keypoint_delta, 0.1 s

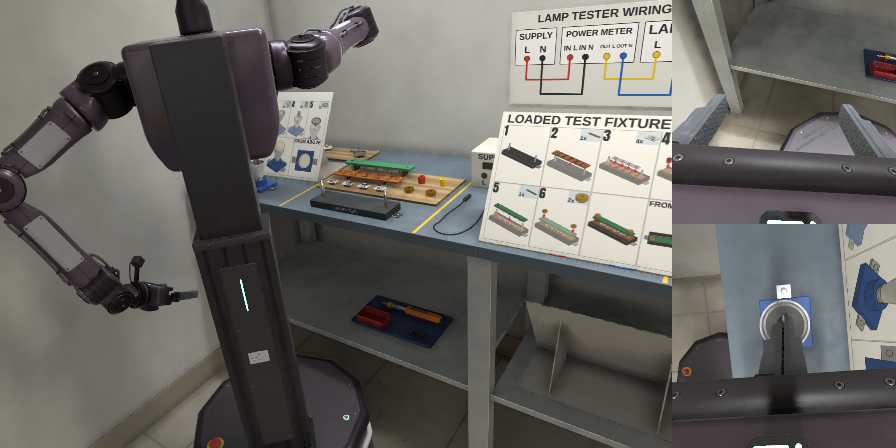R -311 427 1521, -33 91 24, 60 0 80, 0. L -536 695 1164, 40 47 78, 89 0 -46, 110. Base. Camera 1347, -5 42 91, 99 12 0

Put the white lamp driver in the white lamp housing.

R501510500499499500499499500 L500500500500500500500500500 B500500500
